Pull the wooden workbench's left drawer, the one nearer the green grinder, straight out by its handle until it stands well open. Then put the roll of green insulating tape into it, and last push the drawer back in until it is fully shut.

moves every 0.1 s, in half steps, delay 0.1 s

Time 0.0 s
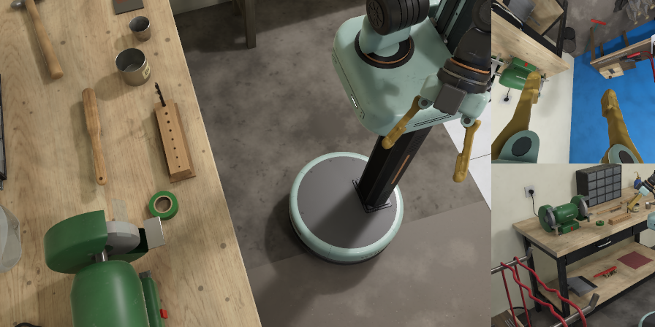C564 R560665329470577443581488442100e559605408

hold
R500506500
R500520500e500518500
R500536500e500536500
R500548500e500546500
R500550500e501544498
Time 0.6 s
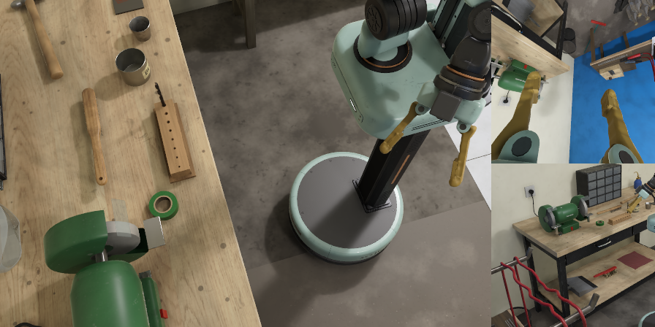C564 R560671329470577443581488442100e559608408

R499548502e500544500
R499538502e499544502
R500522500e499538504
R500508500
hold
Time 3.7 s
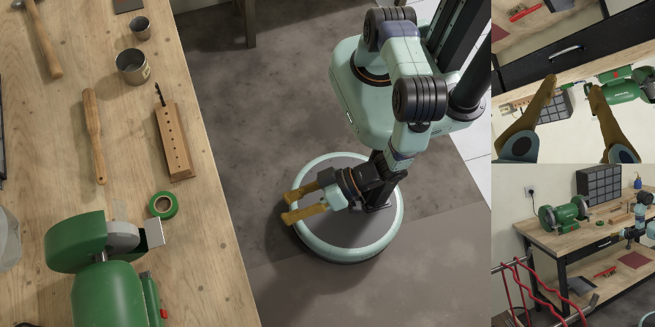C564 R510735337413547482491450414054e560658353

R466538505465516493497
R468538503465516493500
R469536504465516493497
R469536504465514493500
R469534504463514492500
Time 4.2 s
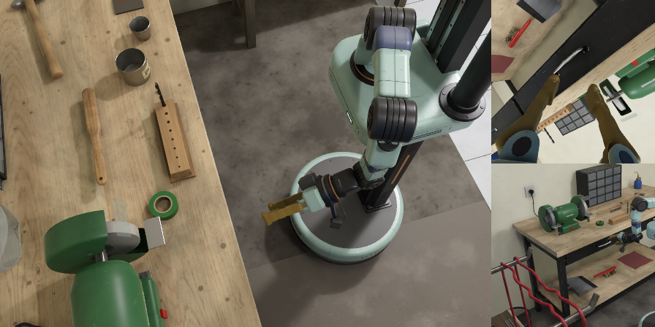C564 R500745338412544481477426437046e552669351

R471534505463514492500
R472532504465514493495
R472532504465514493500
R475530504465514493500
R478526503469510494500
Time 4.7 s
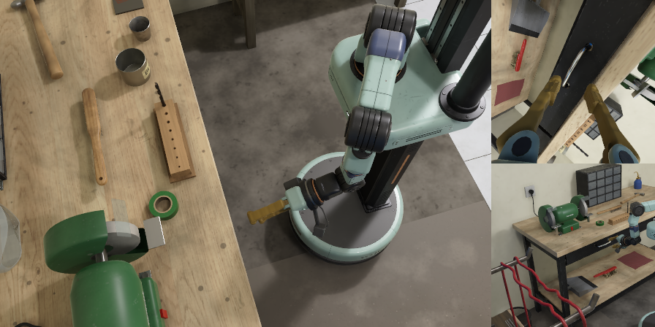C564 R493754339412542478466412467040e544679353

R483518502475508496500
R490510503487504498500
R497504500
hold
hold
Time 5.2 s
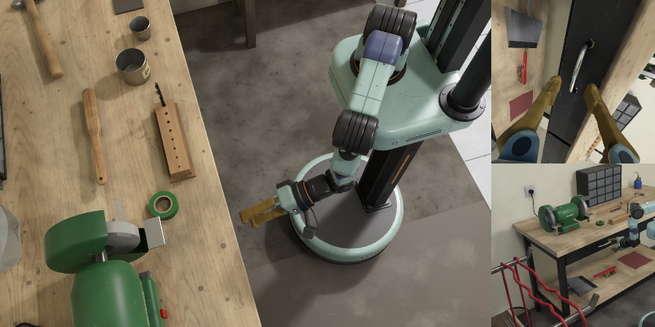C564 R488759339412541476461409489040e540684355

R478506489502506501500
R457514477504510501500
R444520475504508501500
R441522478503506500500
R446522485
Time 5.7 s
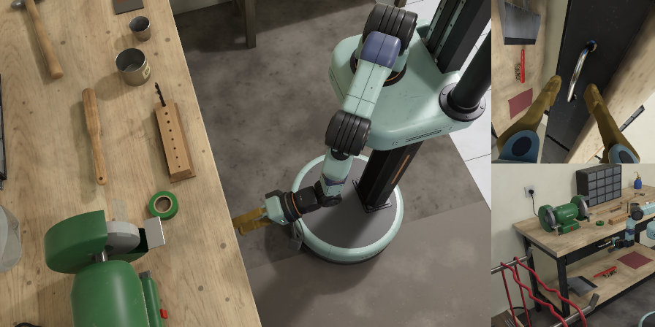C564 R479762335410540481461409489040e538688356

R457518490
R476512495
R491504498
R498500499
R500498500500500500460
R500500500
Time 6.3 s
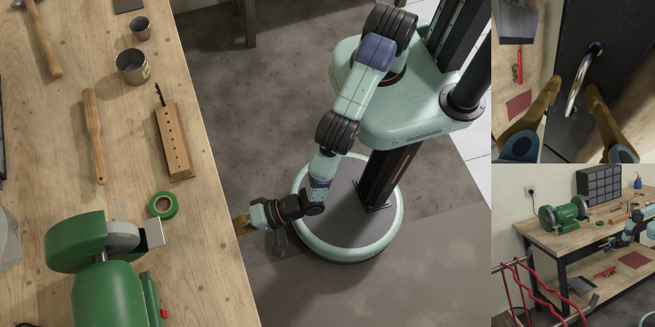C564 R472766333410541482461409489040e534694361

hold
hold
hold
hold
hold
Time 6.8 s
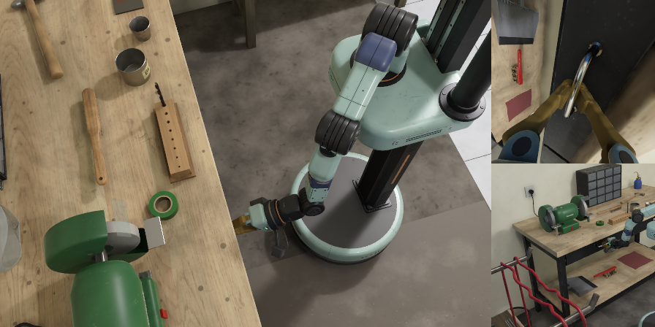C564 R472765333410541482461409489002e534694361

hold
R503500502
R516500505
R537500511
R568502519502502497500
R595502530506504492500
R613502533511506488500
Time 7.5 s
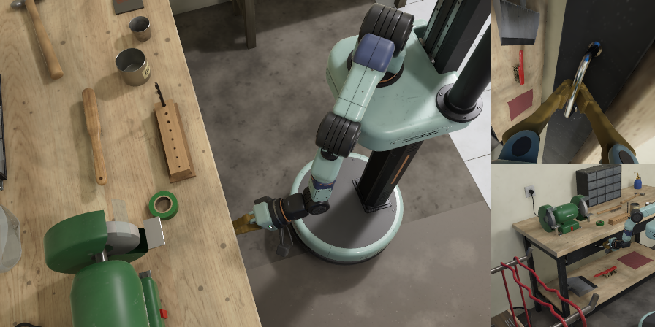C564 R474765334410541482460409490002e537692358

R613504533514508485500
R607504531513508482500
R605504530512508481500
R607502531512506481500
R611502532510504480500
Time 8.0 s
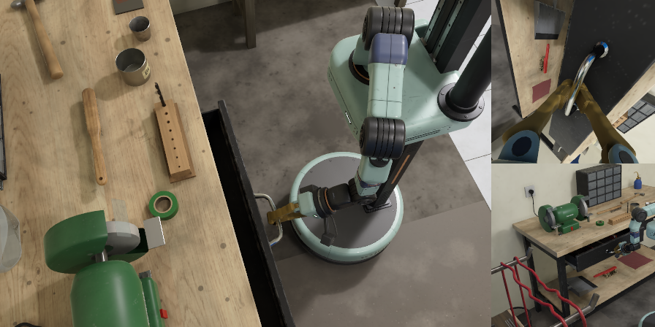C564 R504766343416554493447417485002e555683351

R611502532509504482500
R610502530507504480500
R605502530506502482500
R598502526505500484500
R580500520504500485500
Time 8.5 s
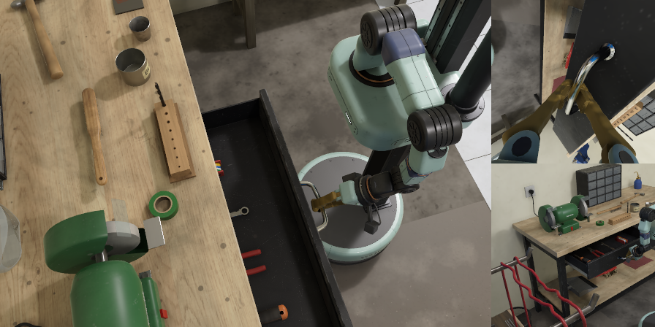C564 R529767350425567500435427482002e575676352

R556500515503500490500
R532500507502502494500
hold
hold
hold
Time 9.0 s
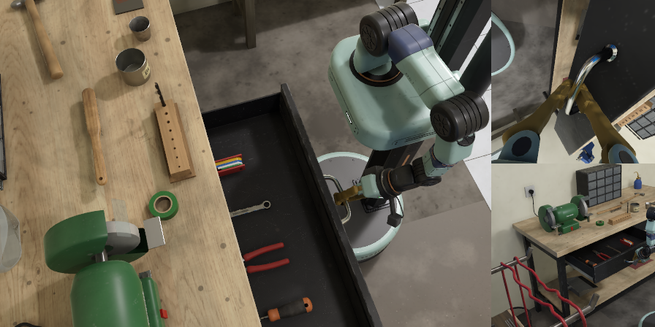C564 R543767354431572503429433480002e583673355

R502500501500500500500
hold
hold
hold
R500500500
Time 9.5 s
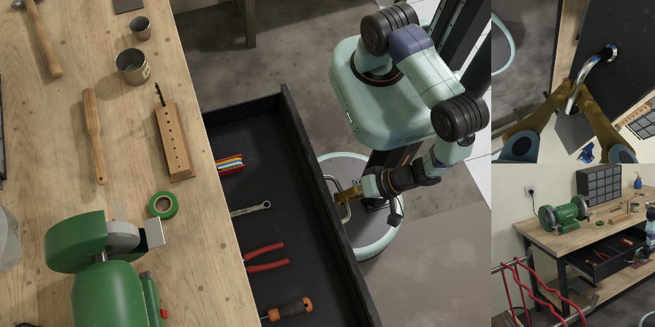C564 R543767354431572503429433480002e583673355

hold
hold
hold
R500500500500500500531
hold
hold
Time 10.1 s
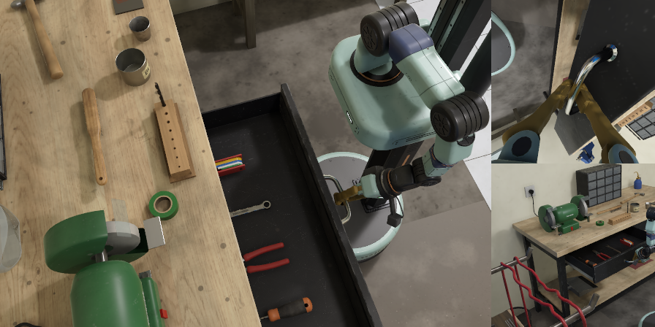C564 R543767354431572503429433480002e582673355

hold
hold
hold
R504496498
R522480487
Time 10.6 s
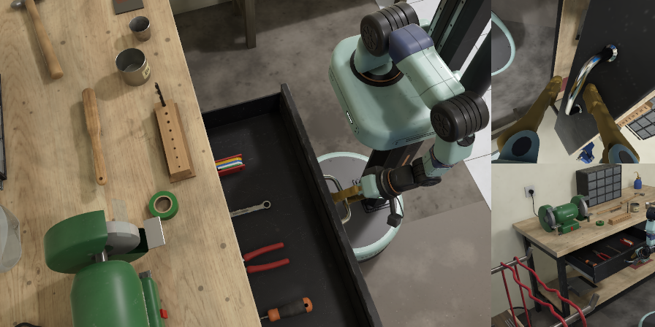C564 R543767354431572503429433480037e582673355

R540466470497502498500
R545456451493506490500
R537452438490512480500
R519452432486518475500
R503454432484522475506
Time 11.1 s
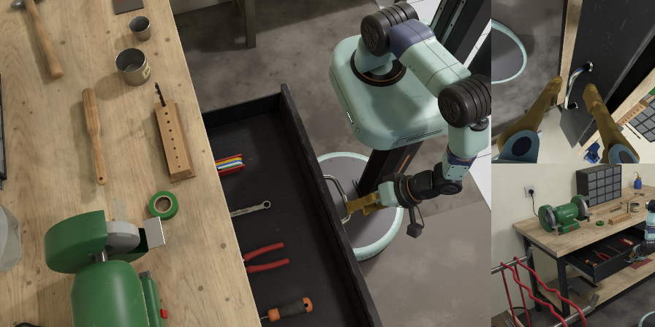C564 R552757343439579503421439488037e583664356

R486450439484524475500
R473446447481524476511
R462442454480524477500
R457440457478522479516
R451438458476520479500
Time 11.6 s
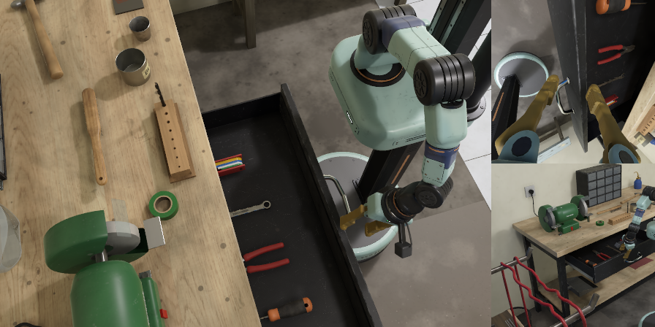C564 R547745329457590501411457512048e568649357

R447436457474518481506
R441434458473518482500
R433436462469516484507
R422440471468518489500
R408444483469520491506
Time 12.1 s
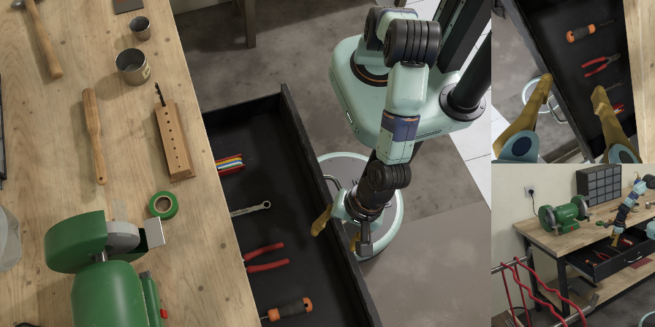C564 R533728319473595485408480535066e554638365

R398454496474520495500
R392466511477522498505
R390478522482522501500
R390486532486522502504
R391496541490522503500
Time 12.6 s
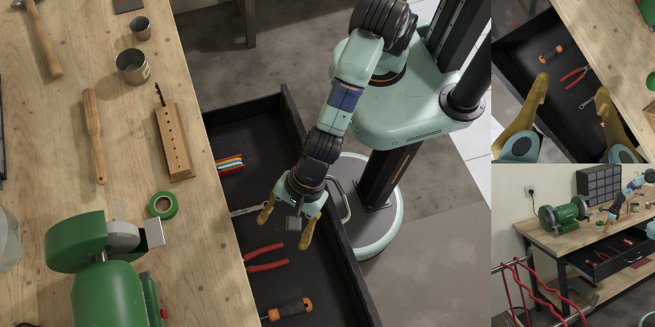C564 R504717320473591467417495556080e543633374

R394504548493522502504
R396508552494522501500
R396512554496522502503
R398514556496520502500
R399514554495518504504
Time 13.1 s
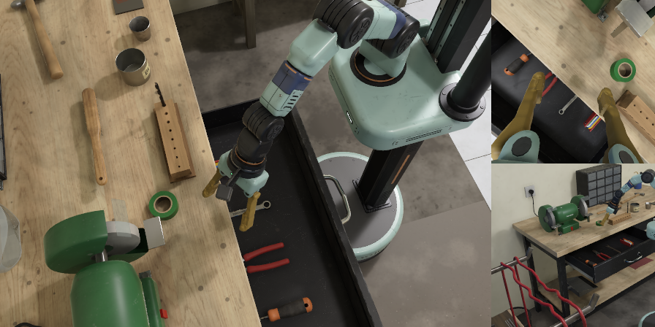C564 R480718331467588467428499569088e531637379

R399514554494516505500
R403514552494514508500
R418512546493512510500
R436510535496508509500
R466506519498504506500
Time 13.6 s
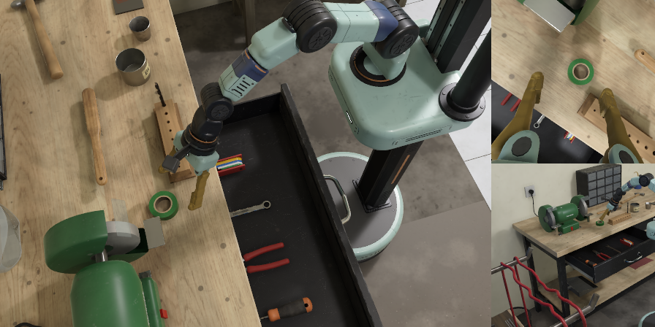C564 R453720345458584466438501579092e519646384

R491504506500502503503
R501504498502500501503
R504502498500500500503
R503502500500500500503
hold
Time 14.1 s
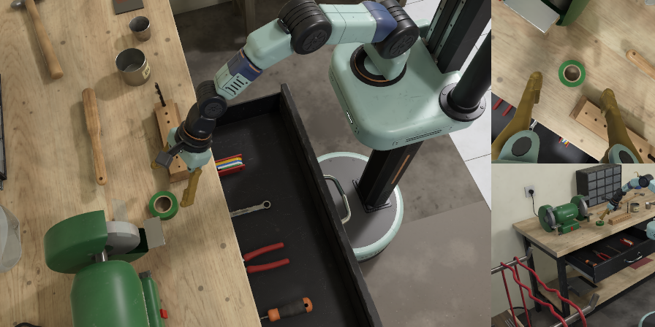C564 R450721346456583466439500579095e517648385

hold
hold
R487520488
R475540476500500500497
R470554473
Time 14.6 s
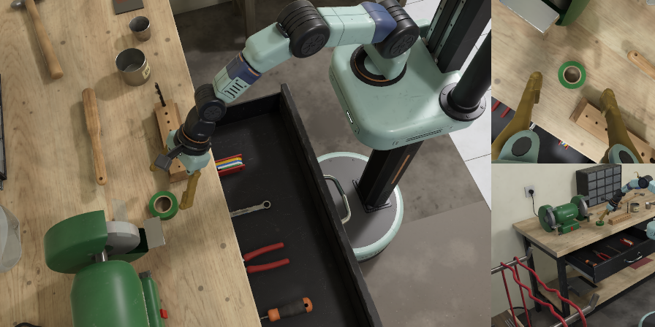C564 R449722346456583466439500579095e516649385

R471552475500500500493
R476546479
R481536486
R489522492
hold
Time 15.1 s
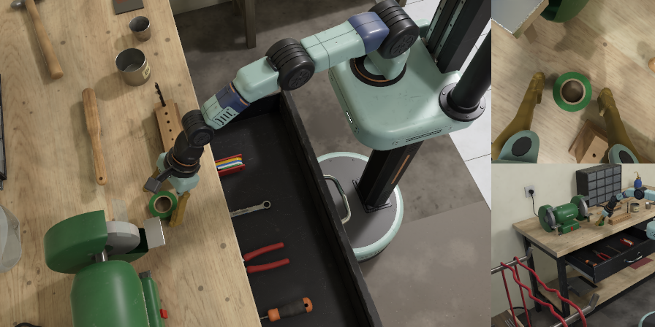C564 R442735340456583466439500579088e511668381

hold
R500500500499502502468
hold
R500500500500500500500
hold
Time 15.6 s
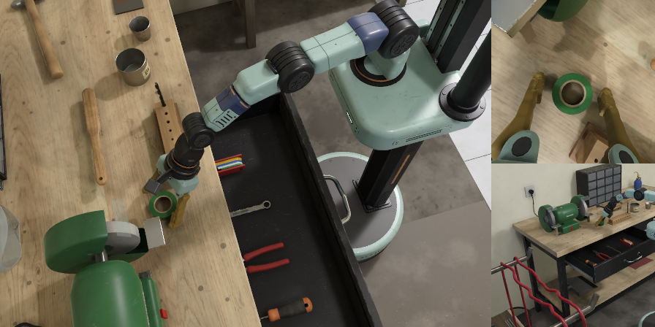C564 R442736339455583466439500580088e511669381

hold
hold
R502496501
R508480499
R517462498
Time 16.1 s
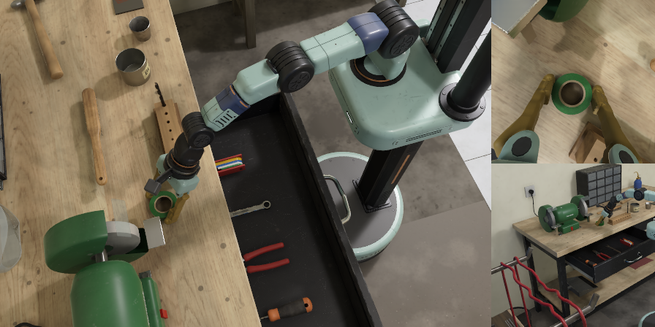C564 R442735339455583466439500579060e511669381

R522452497
R522450497
R514468498
hold
R498500499
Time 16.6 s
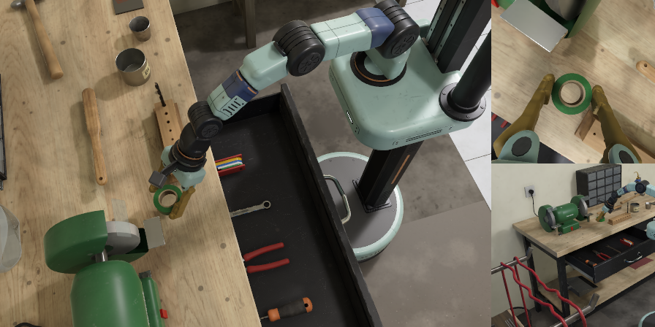C564 R447725339455583466439500579060e514657381

hold
hold
R525500514510494500500
R550500527520486503500
R568500539525480504500
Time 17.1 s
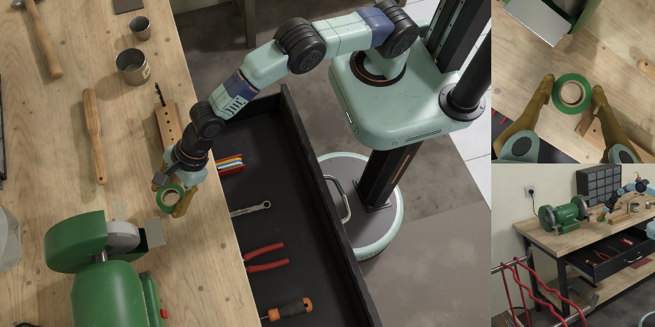C564 R449725340456584469437496577060e515655381

R577502543528476503500
R582504544528474503500
R583504545525470504500
R587504548520468503500
R589504548517466500500
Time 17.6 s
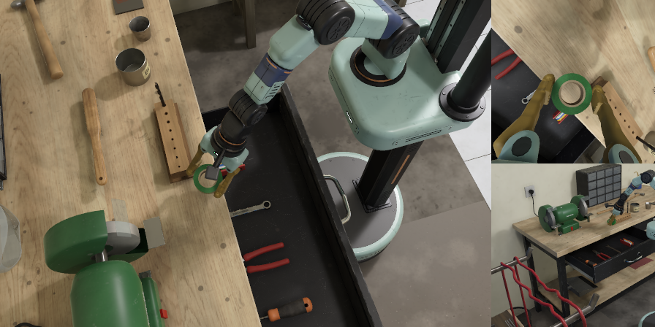C564 R467726350458588477423479561060e524640383

R581504541513470500500
R571506531508474499500
R565510527505476496500
R573516523503474492500
R588526519500470487500
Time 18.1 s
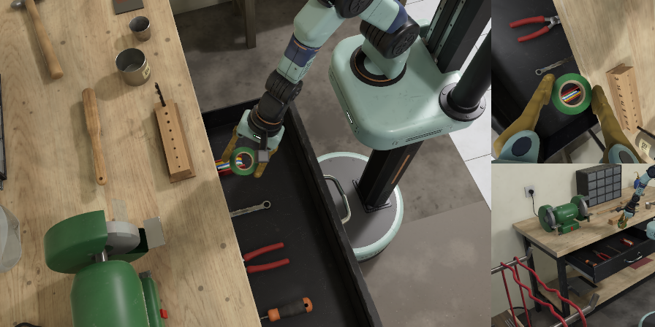C564 R489727360464590475410473535060e532631388

R590536508498466483500
R582546491496464482500
R565554474493464482500
R547558461490466483500
R533556453488466483500
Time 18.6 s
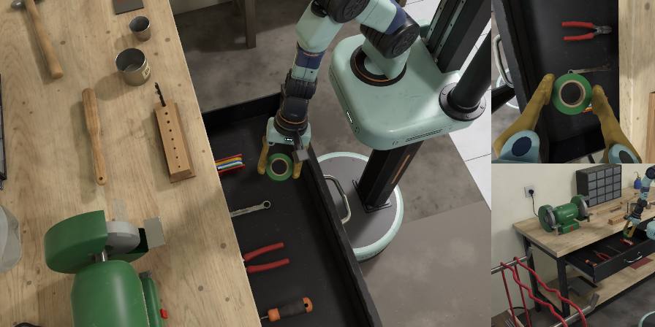C564 R508737358485592464401486507060e530633387

R529556449484466485500
R526556449481468486500
R523558450480470487500
R517568458481474488500
R513584470484482491500
